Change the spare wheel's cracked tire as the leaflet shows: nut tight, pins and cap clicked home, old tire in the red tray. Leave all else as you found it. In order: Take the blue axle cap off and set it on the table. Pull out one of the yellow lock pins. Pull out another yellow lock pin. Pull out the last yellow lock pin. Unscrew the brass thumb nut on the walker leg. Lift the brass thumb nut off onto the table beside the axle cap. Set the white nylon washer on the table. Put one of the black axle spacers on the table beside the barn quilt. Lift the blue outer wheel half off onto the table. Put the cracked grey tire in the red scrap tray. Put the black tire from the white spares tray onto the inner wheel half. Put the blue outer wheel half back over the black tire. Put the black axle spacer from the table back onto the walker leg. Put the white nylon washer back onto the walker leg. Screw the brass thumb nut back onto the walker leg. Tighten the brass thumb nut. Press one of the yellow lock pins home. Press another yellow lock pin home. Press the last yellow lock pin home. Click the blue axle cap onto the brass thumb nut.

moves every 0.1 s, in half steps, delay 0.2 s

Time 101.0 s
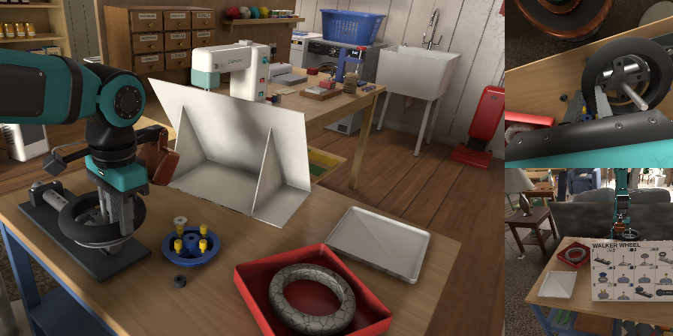C527 R450601379500600500425500567022

R499512499
R499510499
R499508499
R499506499
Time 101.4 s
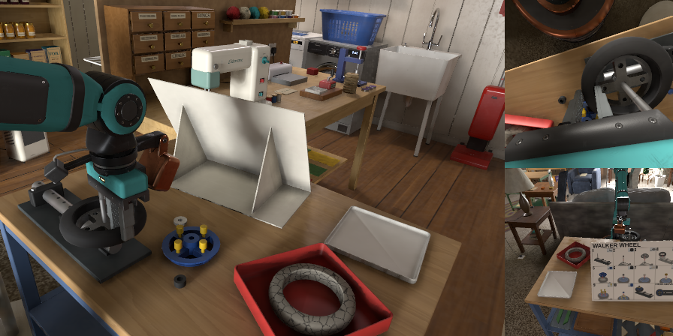C527 R450603379500600500425500567022

hold
hold
hold
R499500499499500499515
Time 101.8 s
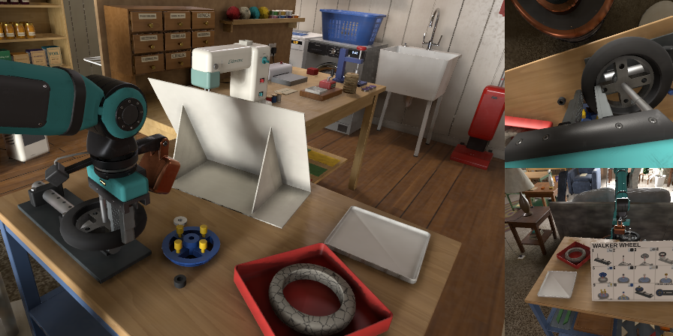C527 R450604379499600500425499567023

hold
hold
hold
hold
hold
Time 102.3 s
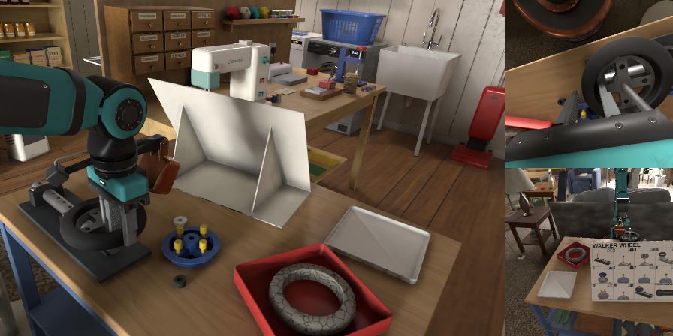C527 R450604379500600500425500567037

R499476499
R503454503500496500507
R530440519500472500500
R561446539500444500500
R591474557500418500500
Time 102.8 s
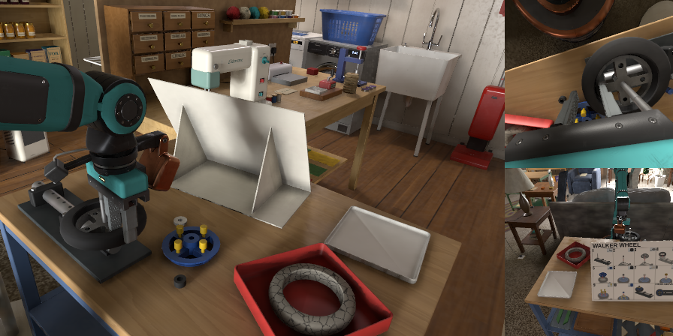C527 R450600379500600500424500566044

R605504566500406500500
R602538565500408500500
R591560558500416500500
R567572542500438500500
